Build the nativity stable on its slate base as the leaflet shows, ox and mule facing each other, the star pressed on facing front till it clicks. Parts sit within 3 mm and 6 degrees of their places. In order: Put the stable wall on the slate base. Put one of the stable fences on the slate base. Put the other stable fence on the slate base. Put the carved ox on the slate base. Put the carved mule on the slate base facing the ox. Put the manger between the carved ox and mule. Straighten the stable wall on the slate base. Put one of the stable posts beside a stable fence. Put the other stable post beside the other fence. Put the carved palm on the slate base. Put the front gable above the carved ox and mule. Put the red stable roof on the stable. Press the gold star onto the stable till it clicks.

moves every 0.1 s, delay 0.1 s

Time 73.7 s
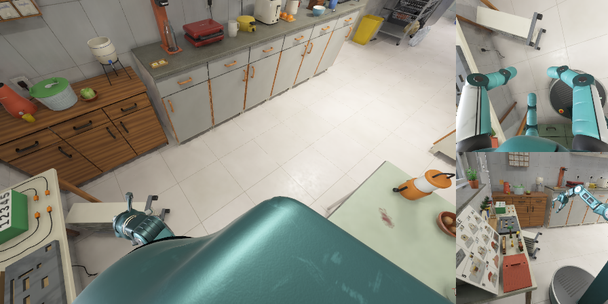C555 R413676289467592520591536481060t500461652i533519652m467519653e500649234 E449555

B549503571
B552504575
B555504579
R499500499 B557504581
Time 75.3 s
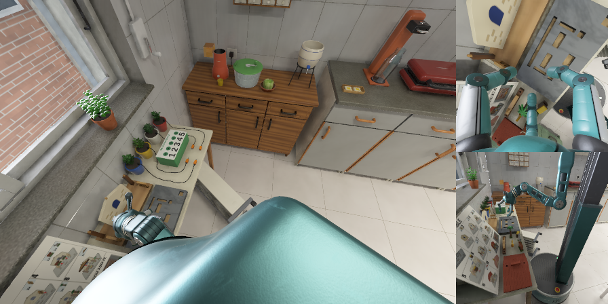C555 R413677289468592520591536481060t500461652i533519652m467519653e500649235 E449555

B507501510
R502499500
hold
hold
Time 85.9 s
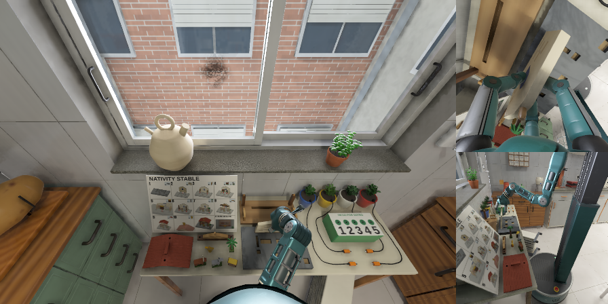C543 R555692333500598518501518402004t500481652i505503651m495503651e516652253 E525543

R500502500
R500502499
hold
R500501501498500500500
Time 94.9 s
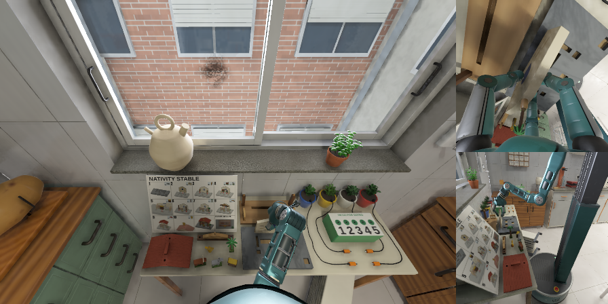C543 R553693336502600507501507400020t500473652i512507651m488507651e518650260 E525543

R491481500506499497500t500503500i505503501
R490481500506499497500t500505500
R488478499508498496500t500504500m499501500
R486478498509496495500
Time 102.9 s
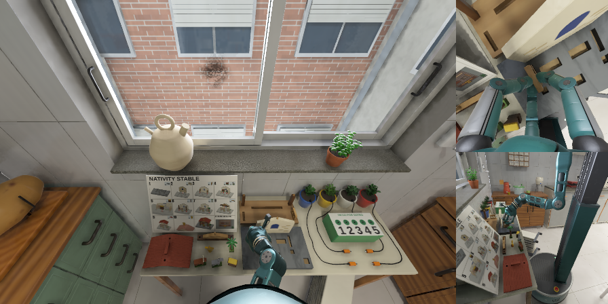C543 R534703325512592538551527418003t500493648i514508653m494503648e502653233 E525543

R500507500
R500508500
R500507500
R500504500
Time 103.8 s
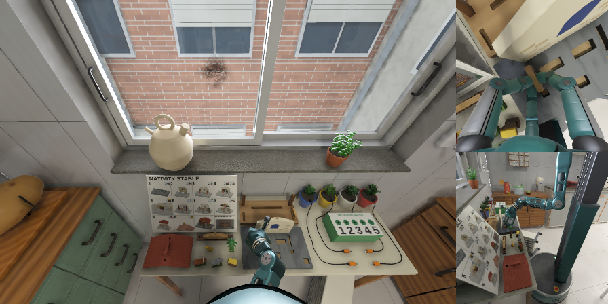C543 R534707325512592538551527418003t500494648i514508653m495503648e502653233 E525543

Rt500484504i505503499m486508504
R499501500t500482505i507504500m484509505
R499499500t500483504i507504500m483510505
R500490498500499500500t500494502m492505502
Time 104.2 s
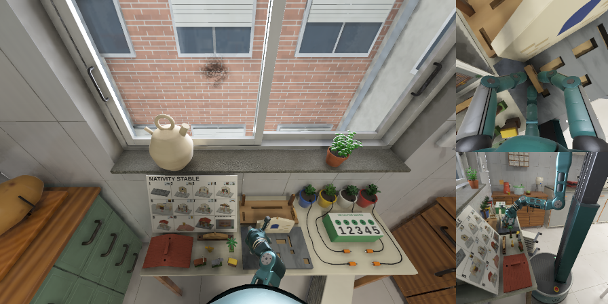C543 R534707325511592538551528418026t500478652i519511652m482510652e502653233 E525543

R501481497t500500501i501501500m498501500
R503472497499498498500t500503500
R507465497498497497500
R514458501498497497500m501499500
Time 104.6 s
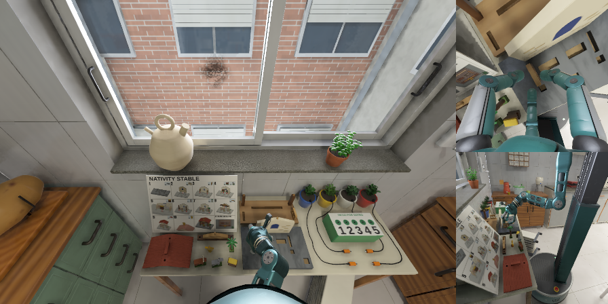C543 R535698324512592538553526419034t500475653i522512652m478513653e501653232 E525543

R522455505498497497500
R530457513499498496500
R536465519499499496500
R540474523499500497500
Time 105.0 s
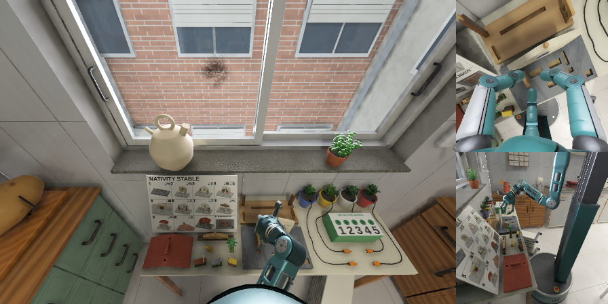C543 R545680327516592537557522421032t500476653i521512652m479512653e507653241 E525543

R543482526499500497500
R545491528499500497500
R544500530499500497500
R543508532499500498500
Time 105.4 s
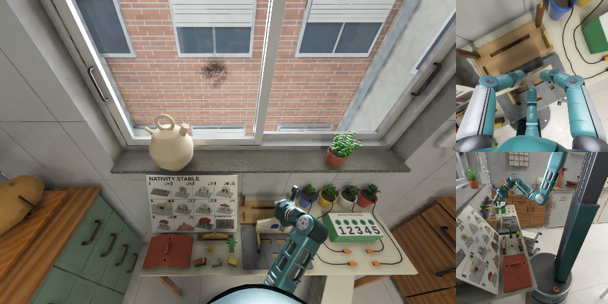C543 R563674339519592535558518421032t500476653i521512652m479512653e521651257 E525543

R541515532499501499500
R538522532497501501500
R533529530495502503500
R523533523495503504500
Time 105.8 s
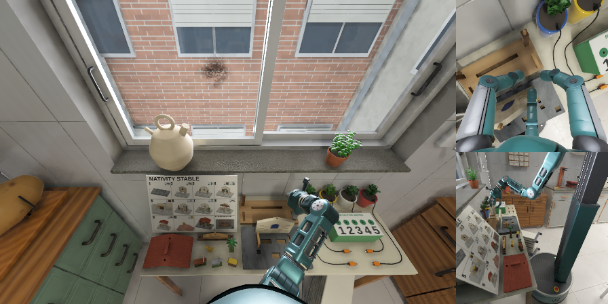C543 R580681352519593531557515420032t500476653i521512652m479512653e534643270 E525543

R514535516495503505500
R506531509496503504500
R502525504497503503500
R500518501498503502500
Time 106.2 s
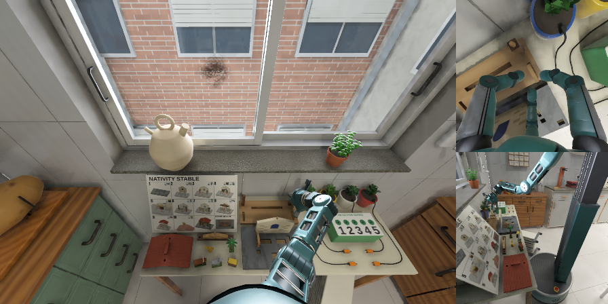C543 R586695358514596524553513416032t500476653i521512652m479512653e543635280 E525543

R500511500499502502500
R500507500499501501500
R500504500
hold
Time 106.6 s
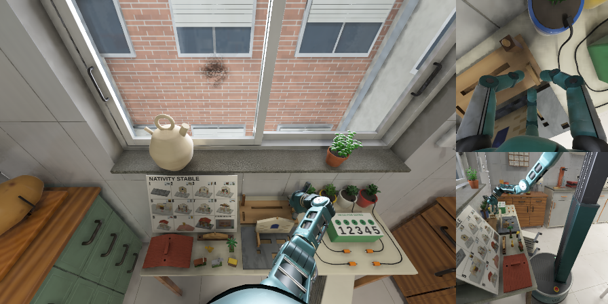C543 R586699358512597521550512414032t500476653i521512652m479512653e544632283 E525543

hold
hold
R499507500
R499515499
R499518499
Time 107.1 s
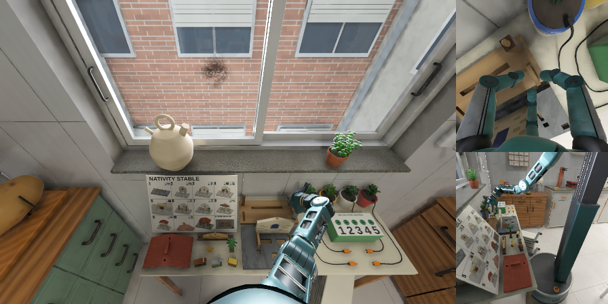C543 R586700358512597521550512415032t500476653i521512652m479512653e544632283 E525543

R499516499
R499512499
R499507499
hold
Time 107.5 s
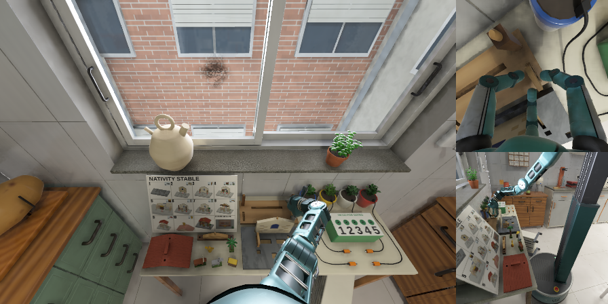C543 R585707358512597521550512414032t500476653i521512652m479512653e546631284 E525543

hold
hold
Rt500506500i496498500m504497500
hold
Rt500506500i496498500m505497500
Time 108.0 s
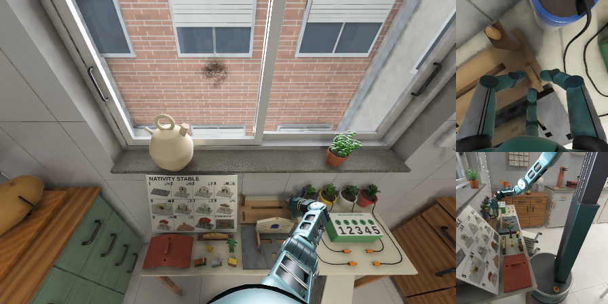C543 R585708358512597521550512415031t500477653i521512652m479512653e546631284 E525543

Rt500506500i496498500m505497500
Rt500506500i496498500m505497500
Rt500506500i496498500m505497500
Rt500506500i496498500m505497500
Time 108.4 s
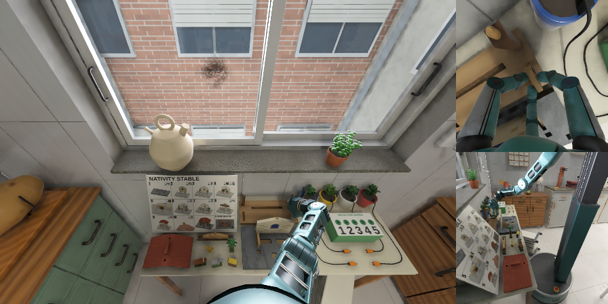C543 R585708358512597521550512415017t500485653i516509652m485509653e546631284 E525543

Rt500501500i499500500m505497500
Rt500500499m505497499
Ri500500499m506497499
Rm506497499
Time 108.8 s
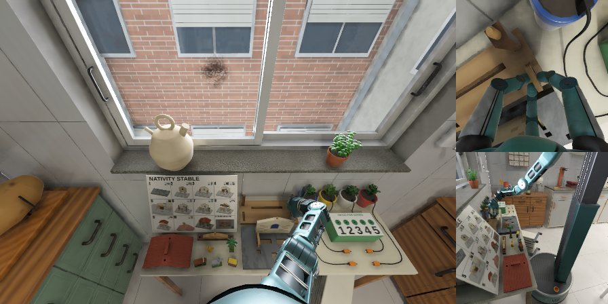C543 R585708358512597521550512415012t500488653i516509653m490506653e546631284 E525543

Rm505497499
Rt500510495i485491492m512493491
Rt500520489i473484483m523487481
Rt500525483i465480473m530483471
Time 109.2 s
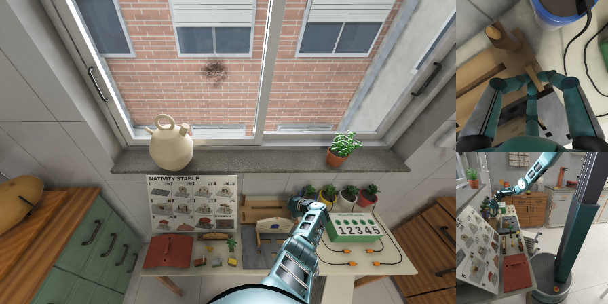C543 R585708358512597521550512415008t500490652i517510653m494504653e546631284 E525543

Rt500522485i466481474m529483473
R500496500
R500489500
R500487500
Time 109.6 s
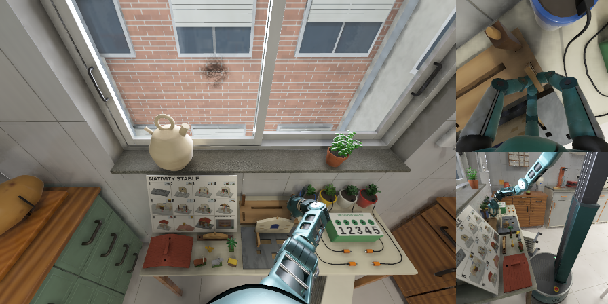C543 R585707358512597521550512415003t500494650i515509652m495503651e545631284 E525543

R500488500
R500492500
hold
hold
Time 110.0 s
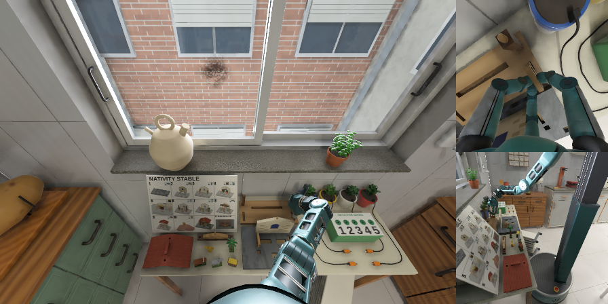C543 R585702358512597521550512415003t500494650i515509652m495503651e544632283 E525543

hold
R506495492501498497500
R511491481503497495500
R512488467505498493500
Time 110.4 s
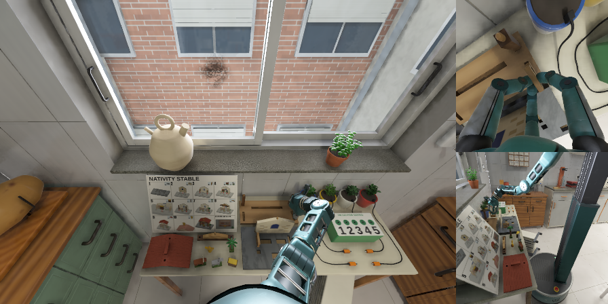C543 R587701355514596522552512416003t500494650i515509652m495503651e544633281 E525543

R509485458506499492500
R502485452505501493500
R495488450504502496500
R485496453501503499500
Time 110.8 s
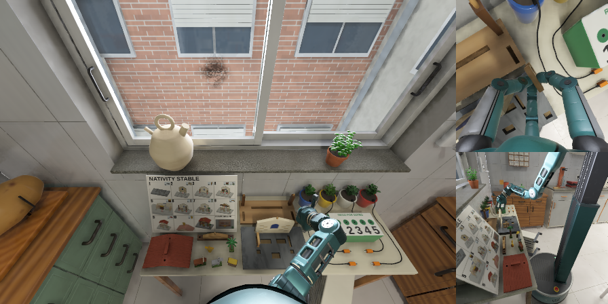C543 R589695338524592530554513417003t500494650i515509652m495503651e536644266 E525543

R477504460498502502500
R472511476495501505500
R471515491494501506500
R476515502494501506500
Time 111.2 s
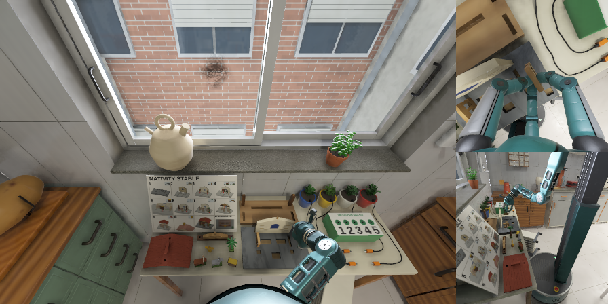C543 R580697324521594527551513415003t500494650i515509652m495503651e525650255 E525543

R482512506495501506500
R489508506497501504500
R493505504498501503500
R496503502
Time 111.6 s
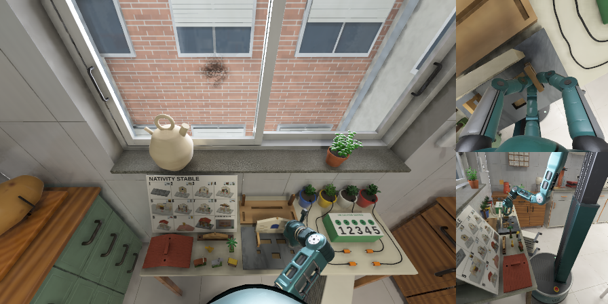C543 R573702325515597520549511413003t500494650i515509652m495503651e523650255 E525543

R497501501
hold
hold
hold
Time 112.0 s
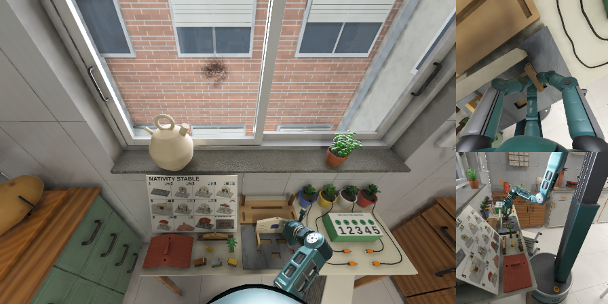C543 R572702326514597520549511413003t500494650i515509652m495503651e523650255 E525543

hold
R500501500
Re501493501
Re501488501
Re501485501
R500501500e501485501
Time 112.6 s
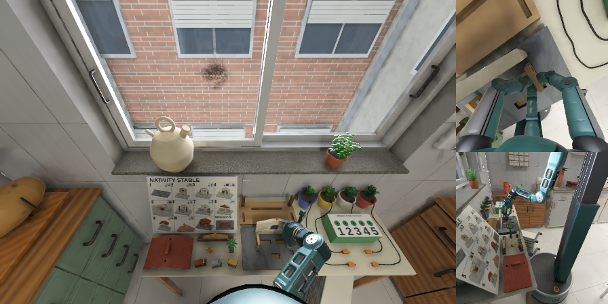C543 R572705326514597520549511413003t500494650i515509652m495503651e523651255 E525543

Re501483501
Re502481502
Re502479502
Re503478503
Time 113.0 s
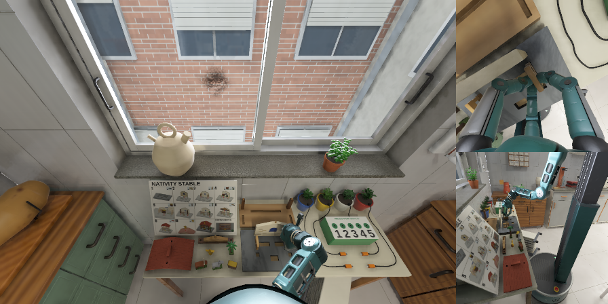C543 R572713326514597520549511413003t500494650i515509652m495503651e523651256 E525543

Re503477503
Re504477504
Re505477504
Re505479505
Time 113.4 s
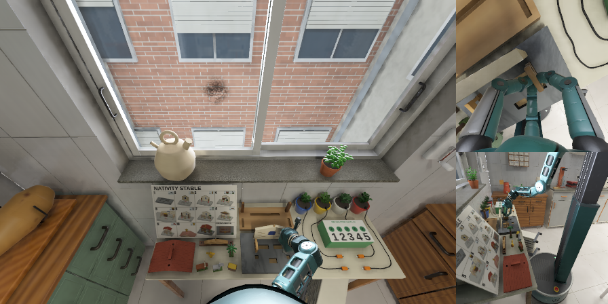C543 R572722326514597520549511413003t500494650i515509652m495503651e525651257 E525543

Re505481504
R500499500e505483504
Re504486504
hold
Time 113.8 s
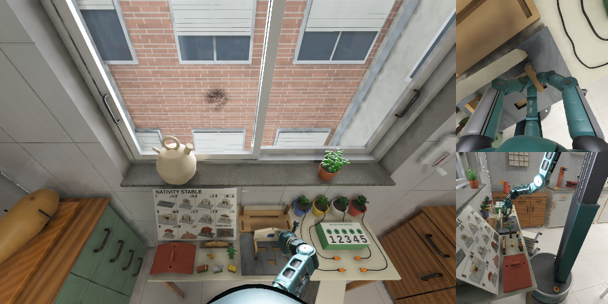C543 R572729326514597520549511413003t500494650i515509652m495503651e527650259 E525543

Re502494502
hold
hold
hold
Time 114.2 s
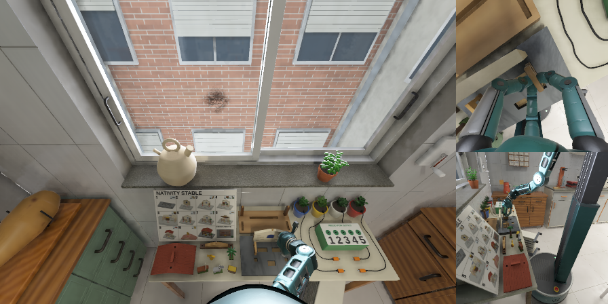C543 R572731326514597520549511413003t500494650i515509652m495503651e528648260 E525543

hold
R500502499
R500505499499499500500
R500506500
R500507500
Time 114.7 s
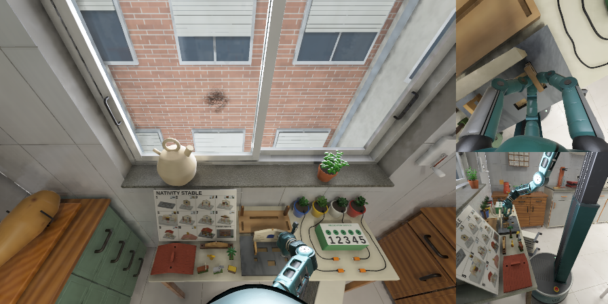C543 R572732326514597519549510413003t500494650i515509652m495503651e528648260 E525543

R500508500
R500507500
R500504500
hold
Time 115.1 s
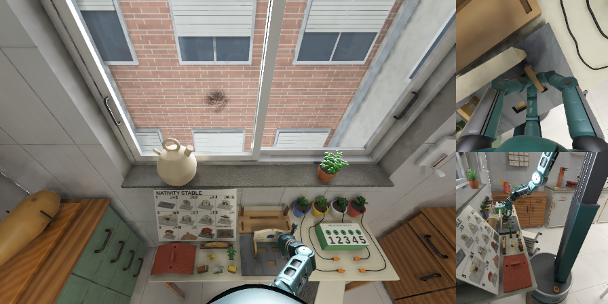C543 R572735326514597519549510414003t500494650i515509652m495503651e530647262 E525543

hold
R500500500501500500500t500520486i468481475m528484474
R500500499501500501500t500509493i478487485m517490485
R499500499501499501500t500486501i500500497m492505498
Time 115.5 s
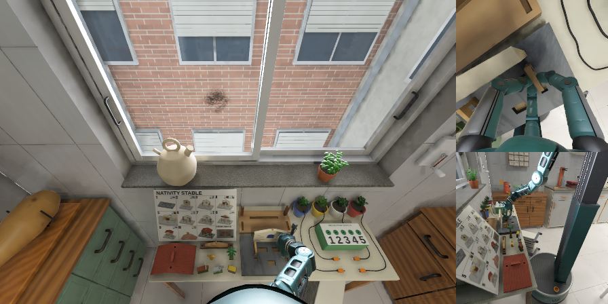C543 R572736326514597520549511414003t500494650i515509652m495503651e530647262 E525543

R499500499502499501500t500470503i517510501m475514502
R499500499502499501500t500470504i520512501m471517503
R499498498501498500500t500477502i520511502m473516503
R496492496501493498500t500491500i509505500m488507500
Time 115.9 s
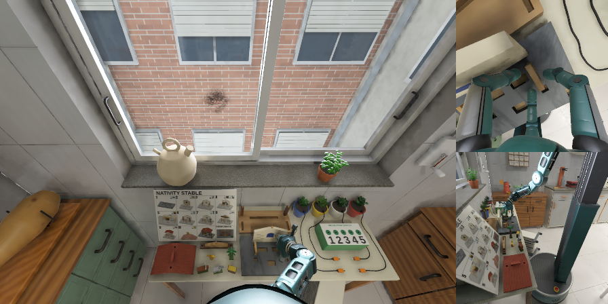C543 R571736325512597522551513415050t500465653i530517653m472516653e531647261 E525543

R491486493502488495500t500497500i502501500m497502500
R484484491502485493500
R477484491502484492500t500501500
R471485492501483493500
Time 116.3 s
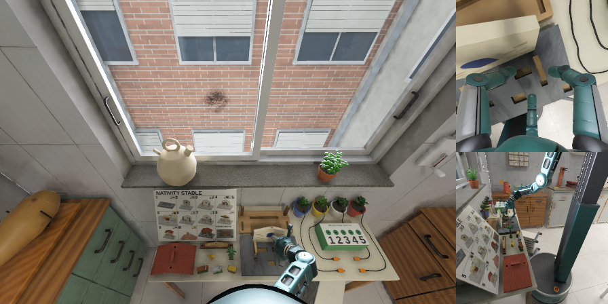C543 R567730322515595527566511425063t500460653i535520653m465520653e524650256 E525543

R468487493500483493500
R466488494500483494500
R464489494499482495500
R463489494499482496500
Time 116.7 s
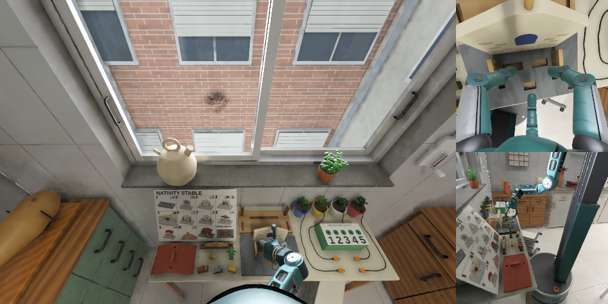C543 R553724319517593532583504444062t500461653i534520653m466520653e514653248 E525543

R462489495499482497500
R462490494498482498500
R461490494498481498500
R461491494498481498500
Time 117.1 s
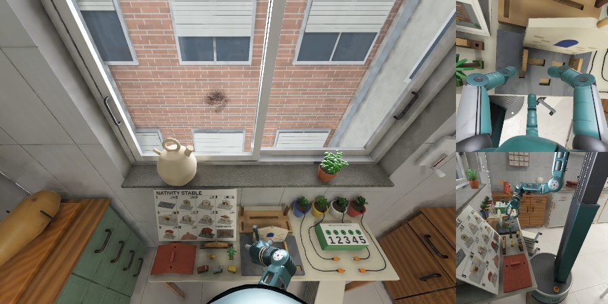C543 R537720317513593534595498469062t500461653i534520653m466520653e507653241 E525543

R462492494499482498500
R462494493499482499500
R462495493499481499500
R462496493499481499500
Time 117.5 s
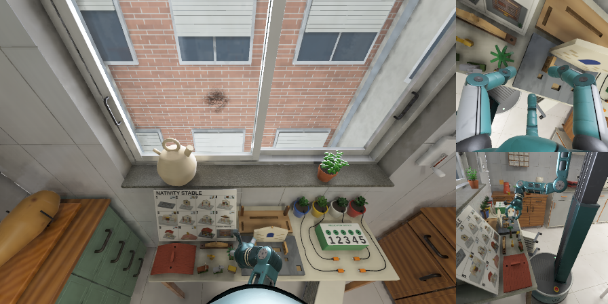C543 R520716314507594534600495496062t500461653i534520653m466520653e504653236 E525543

R462497493498482498500
R462498492498482498500
R462499492498481498500
R462501492497482497500
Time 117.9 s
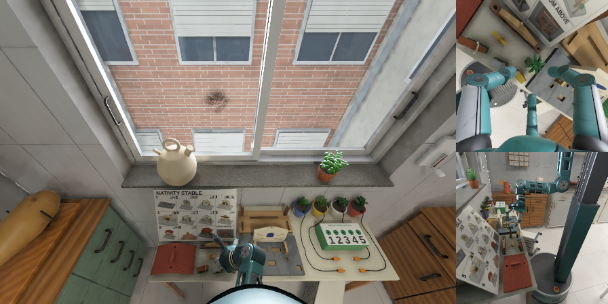C543 R503715311501594533597491523062t500461653i534520653m466520653e504653232 E525543

R463502493497482496500
R464504493496483495500
R465507493494484494500
R467513493493485493500
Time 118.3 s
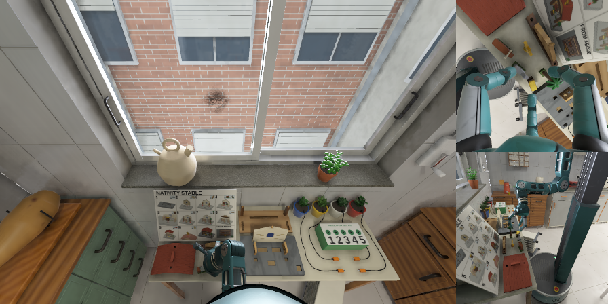C543 R488717307500596528587486547062t500461653i534520653m466520653e507653233 E525543

R471517494493487493500
R477517495493490494500
R482515496494492495500
R488511497496494497500
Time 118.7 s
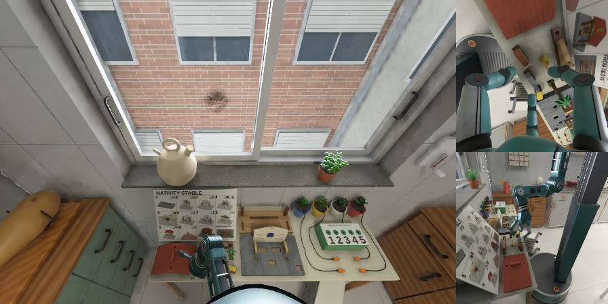C543 R477723304507598519576483563062t500461653i534520653m466520653e507653242 E525543

R493507498498496498500
R496504499
R498502500
R499501500499500500500
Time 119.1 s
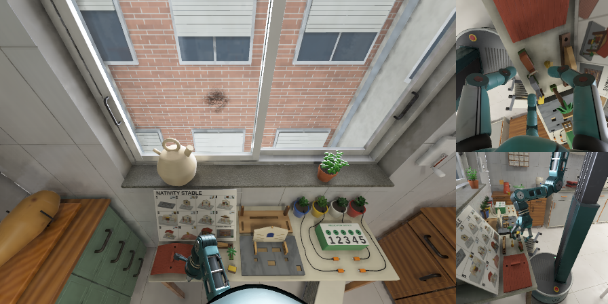C543 R474726304509598517572482567062t500461653i534520653m466520653e505653246 E525543

hold
hold
hold
R499510499t500505500i495497500m505497500
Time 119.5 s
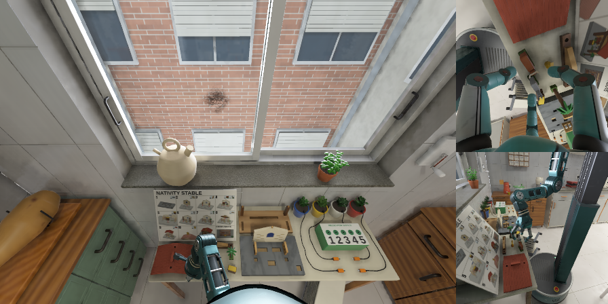C543 R474727304509598516572483567062t500461653i534520653m466520653e505653246 E525543

R497520499
R496525499t500505500
R496524499t500505500i495497500m505497500
R497518499t500505500i495497500m505497500
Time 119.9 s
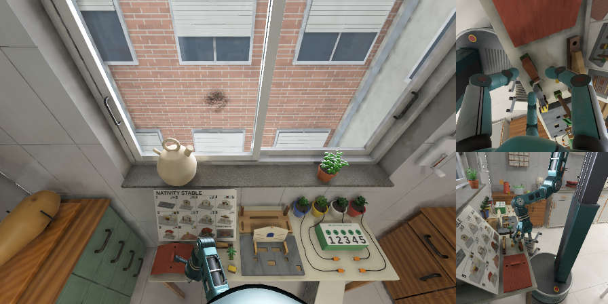C543 R472735303509598516572483567052t500466653i530517653m470517653e504653248 E525543

R498511499t500505500m505497500
R499506499t500505500i495497500m505497500
Rt500505500i495497500m505497500
Rt500505500i495497500m505497500
